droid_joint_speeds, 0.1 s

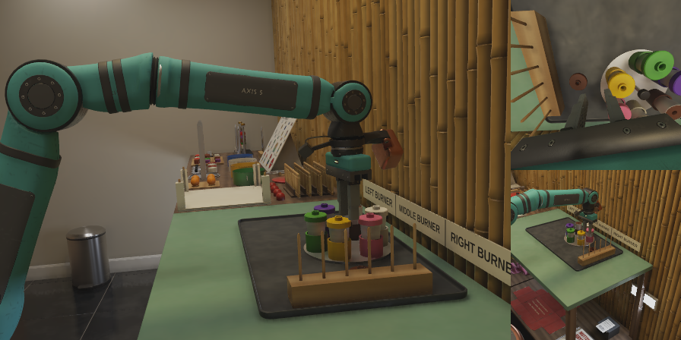R joints -25 17 82 0 81 -5, 757 322 925, 0 0 -100, -50 86 0, 31. Base. Camera 806 -617 1168, -25 96 -15, 97 24 -6

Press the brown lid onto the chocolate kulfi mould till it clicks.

[0.11, 0.05, 0.17, 0.00, -0.23, -0.11, 0.72, 0.000, 0.000, 0.00]
